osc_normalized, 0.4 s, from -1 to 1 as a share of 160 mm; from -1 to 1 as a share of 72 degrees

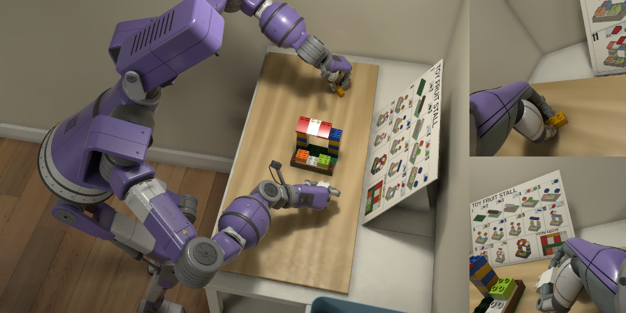R 578 -47 50, 29 72 -63, 94 -32 7, 16, tips 17 24 107, 17 67 108, 6 45 63, -10 42 56. L 617 363 34, 0 0 -100, -83 -55 0, 10, tips 15 -34 124, 23 -58 126, 6 -60 125, -10 -43 55. Base. Camera 507 -1076 1498, -10 61 -79, 99 10 -5

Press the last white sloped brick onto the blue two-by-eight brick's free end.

[-0.012, -0.010, -0.025, 0.017, -0.004, 0.001, 0.98, 0.000, 0.000, 0.000, 0.000, 0.000, 0.000, 0.000, 0.000, 0.000, 0.000, 0.000, 0.000, 0.000, 0.000, 0.000, 0.000, 0.000, 0.000, 1.00, 0.000, 0.000, 0.000, 0.000, 0.000, 0.000, 0.000, 0.000, 0.000, 0.000, 0.000, 0.000, 0.000, 0.000, 0.000]
